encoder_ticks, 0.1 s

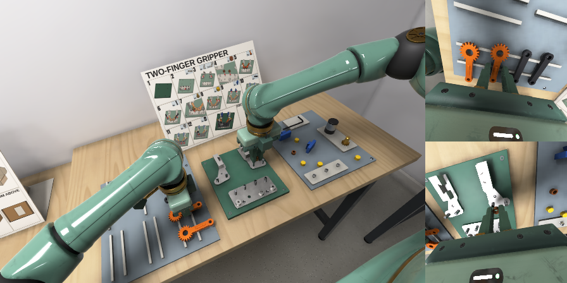R joints 112 18 -111 94 125 -86 98, 496 -56 60, 2 0 -100, -1 -100 0, 13. L joints 84 47 -80 115 116 -113 13, 448 198 38, 1 0 -100, 100 -1 1, 24. Torso joints 285. Base. Camera 161 178 556, 67 -20 -72, -39 -92 -10
3317,2249,786,3115,3466,1073,3165,13,3000,2586,1137,3356,3371,762,2194,24,285,0,0,2048

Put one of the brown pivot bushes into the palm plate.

3335,2180,791,3145,3476,1088,3250,0,3000,2586,1137,3356,3371,762,2194,24,285,0,0,2048
